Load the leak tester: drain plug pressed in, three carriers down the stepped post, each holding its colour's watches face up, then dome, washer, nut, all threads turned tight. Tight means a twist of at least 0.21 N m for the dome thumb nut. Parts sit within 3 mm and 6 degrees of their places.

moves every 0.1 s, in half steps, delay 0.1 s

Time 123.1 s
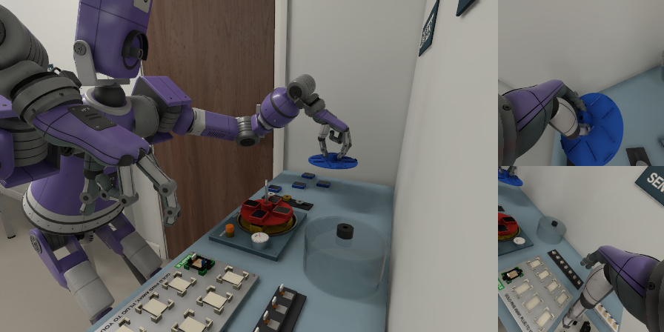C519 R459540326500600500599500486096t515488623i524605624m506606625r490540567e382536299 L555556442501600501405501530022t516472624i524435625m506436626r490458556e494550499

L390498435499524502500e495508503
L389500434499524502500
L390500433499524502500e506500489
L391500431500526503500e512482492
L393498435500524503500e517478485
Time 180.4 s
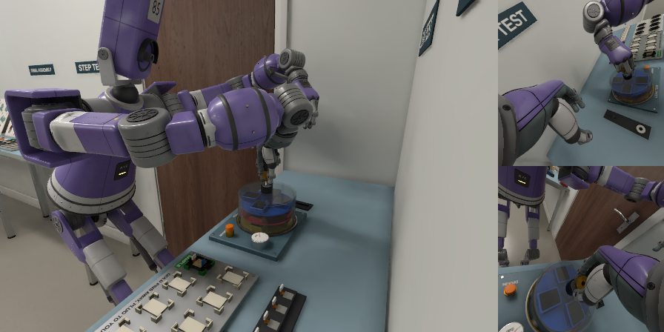C519 R509563413500600499471501596014t514530623i523558624m506559623r490543556e451527374 L540536464500600500463500593047t515485624i524422625m506422625r490460566e486511539

R498500503502528501500
R499500502500560500500t501510498i499497499m500496499
R499500502500592500500e446506414
R498498503501606498500
R498498503501602498500m500496499
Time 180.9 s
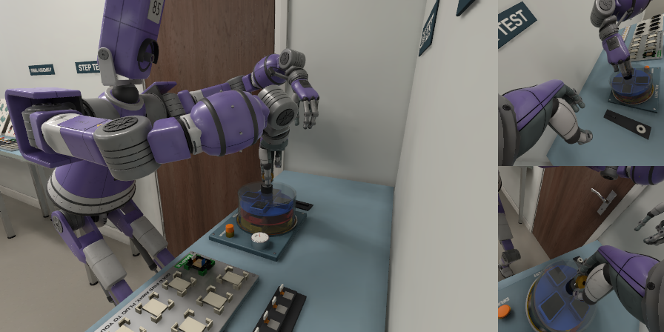C519 R509564413500600498525502597012t514531624i523558624m506558624r490543556e440528357 L540536464500600500463500593047t515485624i524422625m506422625r490460566e486511538

R499498504503600500500i500497500
R502498504503594500500t502511497m500496498
R502498504501582498500
R502498504501558498500e499468502
R502498504501532498500
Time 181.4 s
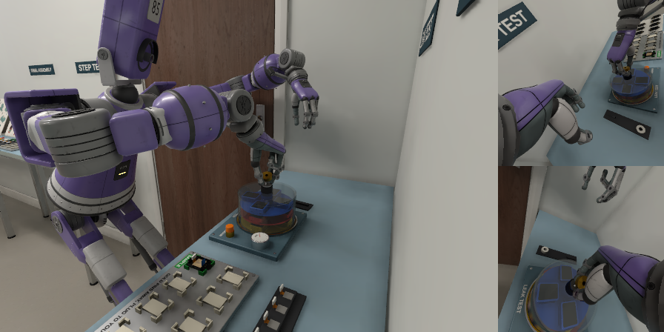C519 R508564413500600499589500546012t514530624i523557625m506557624r490543556e434521350 L540536464500600500463500593047t515485624i524422625m506422625r490460566e486511539

hold
hold
hold
R503502500499468502500t501506499i500499500m500498500
R501504498499434502500t500501500i500499500m500499500
